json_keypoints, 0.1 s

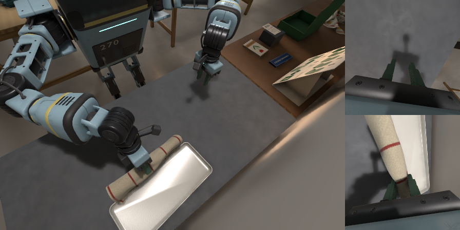R 692 -206 109, 40 3 -91, 91 8 40, 27. L 516 201 123, 0 -1 -100, -100 0 0, 35. Base. Camera 814 -209 660, -37 31 -88, 58 81 5
{"right": {"points": [643.6, -209.0, 218.8, 670.5, -207.5, 99.6, 713.4, -203.8, 118.6]}, "left": {"points": [515.5, 202.5, 242.9, 488.1, 201.4, 122.9, 543.5, 201.5, 123.0]}, "base": [0.0, 0.0, 0.000]}

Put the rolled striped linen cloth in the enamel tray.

{"right": {"points": [670.2, -205.7, 206.7, 709.4, -203.3, 91.4, 746.5, -200.4, 111.8]}, "base": [0.0, 0.2, 0.000]}
